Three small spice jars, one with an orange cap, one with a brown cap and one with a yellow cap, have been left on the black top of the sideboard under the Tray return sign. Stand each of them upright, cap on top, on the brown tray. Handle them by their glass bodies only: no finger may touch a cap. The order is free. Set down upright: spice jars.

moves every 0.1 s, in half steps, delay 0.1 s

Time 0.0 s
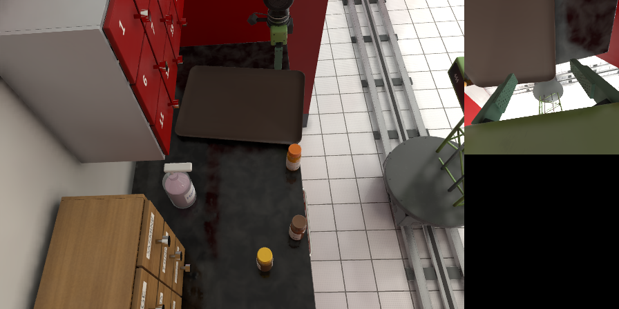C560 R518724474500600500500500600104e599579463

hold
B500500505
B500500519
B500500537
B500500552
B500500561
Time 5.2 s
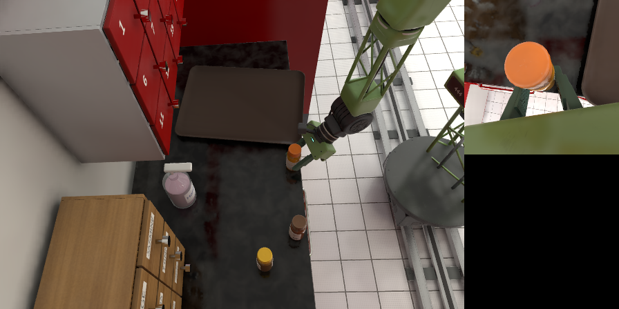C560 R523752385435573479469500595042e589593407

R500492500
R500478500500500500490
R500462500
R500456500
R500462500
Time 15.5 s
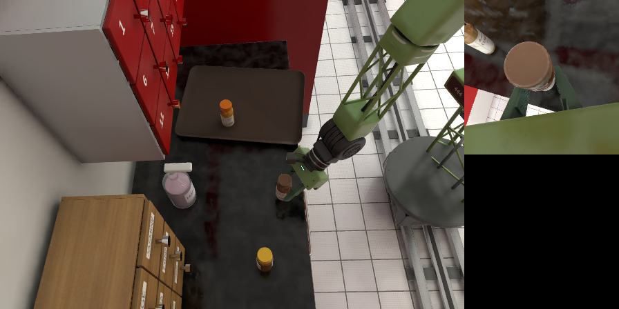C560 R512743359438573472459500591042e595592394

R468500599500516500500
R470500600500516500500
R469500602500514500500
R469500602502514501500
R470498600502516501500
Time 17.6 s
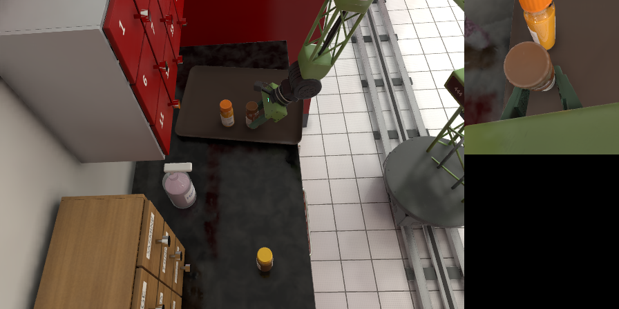C560 R492751427432573494492500600046e579598434

hold
R503488502500500500520
R509472501
R516450501
R523434501
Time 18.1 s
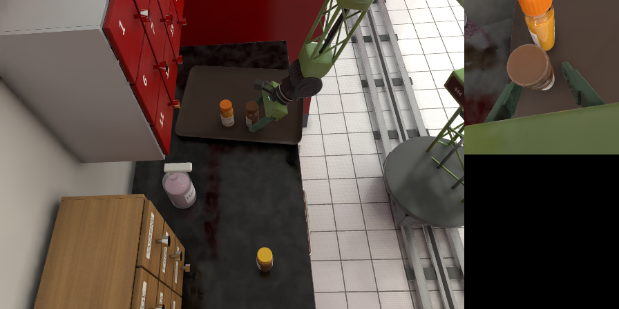C560 R492748427432573494492500600080e581595434

R526418500
R531408497
R528414475500496500500
R525430444500492500500
R516458417500488500500
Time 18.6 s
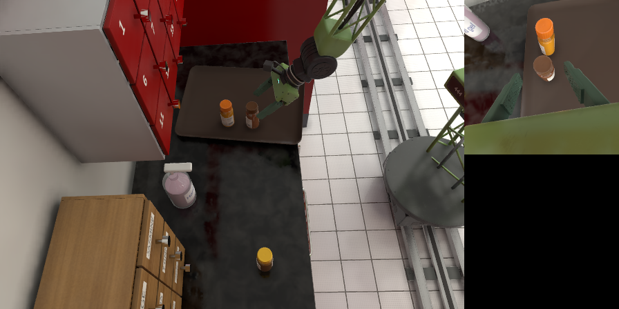C560 R500727425432573493491500600080e599580434

R507484402500486500500
R503498394500486500500
R502504391500486500500
R502502391500484500500
R503502394500484500500
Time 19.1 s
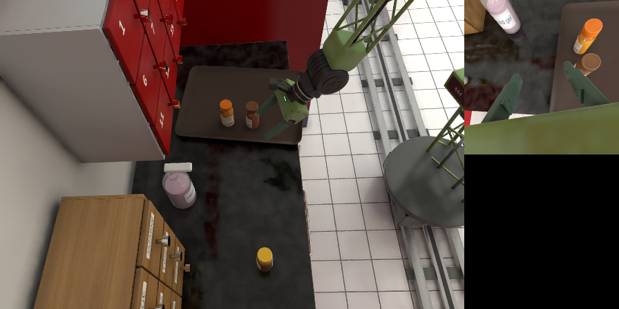C560 R502721399433573486479500598080e604577422

R504504392500486500500
R504504392500486500500
R504504392498486499500
R503502394498486499500
R503502394500486500500
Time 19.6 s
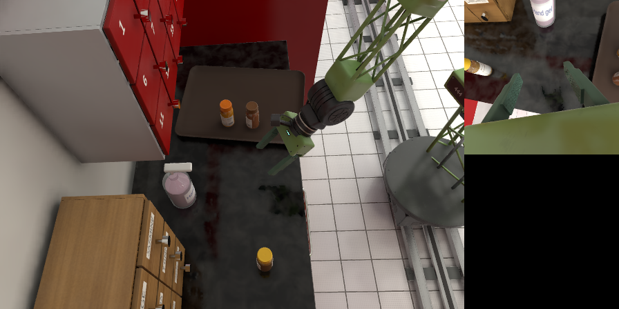C560 R503722370436573477466500594080e604580407

R502504391499486502500
R504504392499486502500
R503502394500486500500
R505502395500488500500
R506506393500488500500
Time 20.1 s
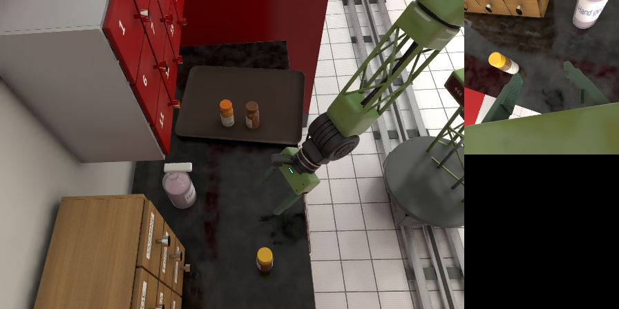C560 R503723341439573469454500589080e604585393

R504506400500488500500
R502506413497490501500
R503508430497492501500
R502508446500494500500
R502504465
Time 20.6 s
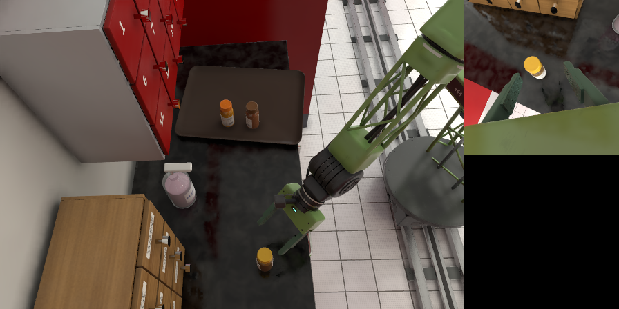C560 R504725316443573463446500584080e604591380

hold
hold
hold
hold
R493526496
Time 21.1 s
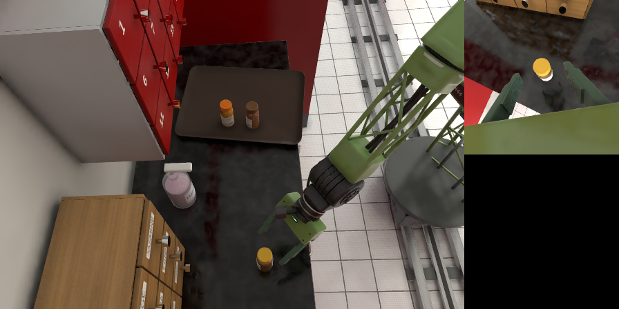C560 R505725312443573463445500584080e604592378

R488554492
R480582487
R477588485500500500486
R478584486
R483568489499500502476
